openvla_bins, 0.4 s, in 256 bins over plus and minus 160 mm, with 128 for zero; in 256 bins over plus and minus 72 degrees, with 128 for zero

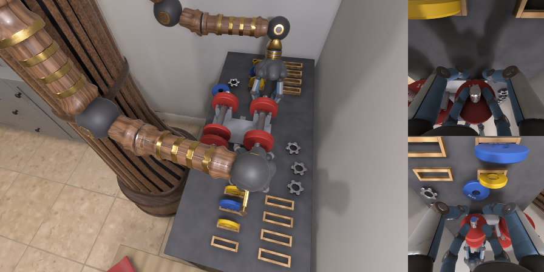R 156 106 752, 21 11 97, -55 -81 21, 50, tips 0 -35 179, 35 0 179, 0 35 179, -35 0 179. L 261 -148 972, -3 86 51, 87 -23 44, 49, tips 0 34 179, 35 0 179, 0 -34 178, -34 0 179. Base. Camera 1621, -9 -54 -84

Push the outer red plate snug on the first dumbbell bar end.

58 110 155 128 128 128 65 128 128 128 128 128 128 128 128 128 128 128 128 128 128 128 128 128 128 71 128 128 128 128 128 128 127 127 129 128 128 128 128 128 128
